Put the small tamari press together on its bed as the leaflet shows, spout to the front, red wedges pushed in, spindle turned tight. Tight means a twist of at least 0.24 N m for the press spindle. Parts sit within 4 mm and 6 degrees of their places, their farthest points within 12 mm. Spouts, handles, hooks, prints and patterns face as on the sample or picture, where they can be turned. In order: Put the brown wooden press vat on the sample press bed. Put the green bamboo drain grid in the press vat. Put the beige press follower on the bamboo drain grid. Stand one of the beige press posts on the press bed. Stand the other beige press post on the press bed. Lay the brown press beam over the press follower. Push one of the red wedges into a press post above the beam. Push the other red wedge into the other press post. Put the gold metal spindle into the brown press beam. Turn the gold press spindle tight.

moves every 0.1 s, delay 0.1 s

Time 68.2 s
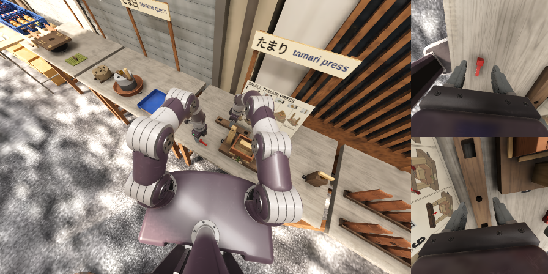C561 R551702389500600500445500416059e550602335 L492704361501600500562499579056e479586329

R501521500
R500521500
R500517499
R500512499
R500506499
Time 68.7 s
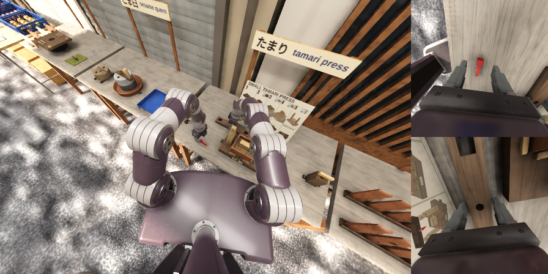C561 R551713389500600500444500417059e550612335 L492704361501600500562499579056e479586329

R500502498
R500500499
hold
hold
R499499499500500500460
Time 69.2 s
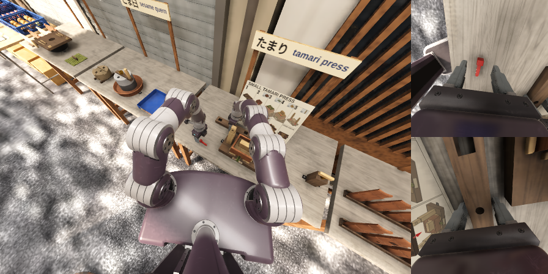C561 R551714389500600500444500417059e550612335 L492704361501600500562499579056e479586329

R499499499500500500460
R500498499500500500460
R500498499501500499490
R500498499501500499490
R500499499500500500490
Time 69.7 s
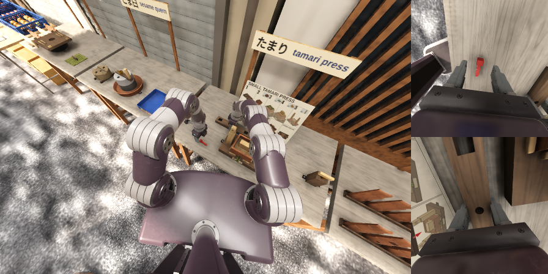C561 R551714389500600500444501417048e550612335 L492704361501600500562499579056e479586329

R500499499
hold
hold
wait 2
R500494499
R500487498
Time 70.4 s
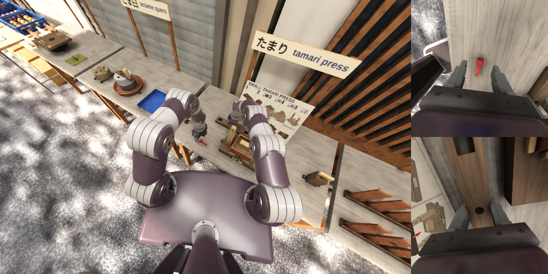C561 R551714389500600500444500417048e550612335 L492704361501600500562499579056e479586329

R501474496
R503463494
R506451490
R508445486
R509441484
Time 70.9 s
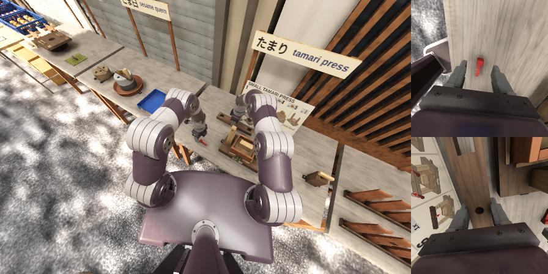C561 R553694385500600501444501417048e551590332 L492704361501600500562499579056e479586329

R509440483
R509441481
R510444478
R509452469
R508460459
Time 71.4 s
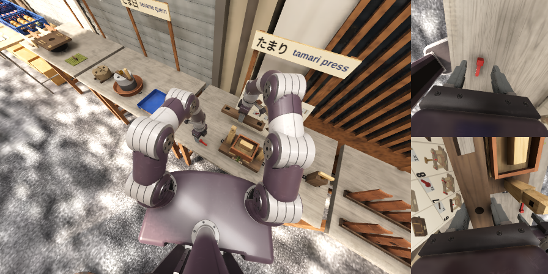C561 R558665374500600501444501417048e554563320 L492704361501600500562499579056e479586329

R507468450
R507473445
R506478445
R506482449
R504491461
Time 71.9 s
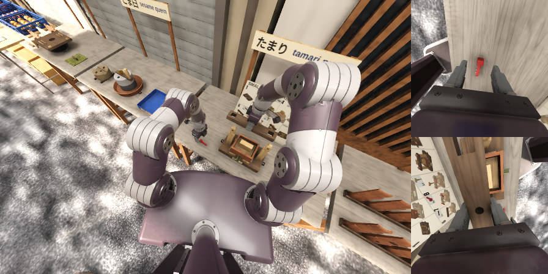C561 R561652347500600501444501417048e555544299 L492704362501600500562499579056e479586330

R503500475
R501504488
R500504496
R499502499500499500500
hold
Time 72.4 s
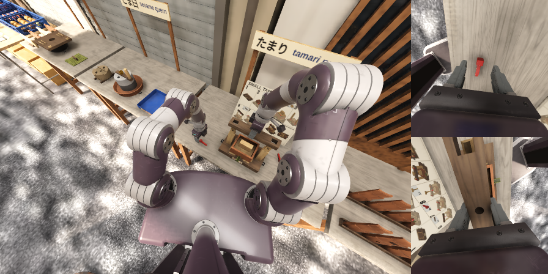C561 R562653341500600500445500417048e555543296 L492704362501600500562499579056e479586329

hold
hold
R500501499
R500504499
R500506498
